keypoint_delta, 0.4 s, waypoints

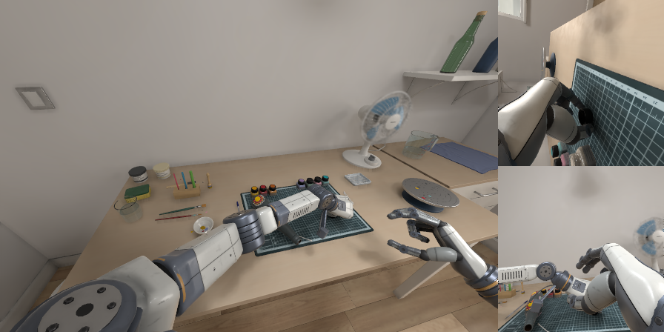R 360 361 252, -79 33 52, 19 -67 72, 48, tips 15 16 124, 23 78 125, 6 78 125, -10 40 66, -22 39 60. L 334 524 440, 12 82 56, -98 0 21, 16, tips 15 -23 125, 15 -65 126, 6 -44 71, -10 -40 63, -21 -39 56. Camera 542, 0 56 83, 100 0 0

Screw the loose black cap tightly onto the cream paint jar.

R500500500499503497501497503t500500500i500500500m500500500r500500500l501500501 L501497500514501497486501503t501492498i501508498m500500495r500499496l500499497
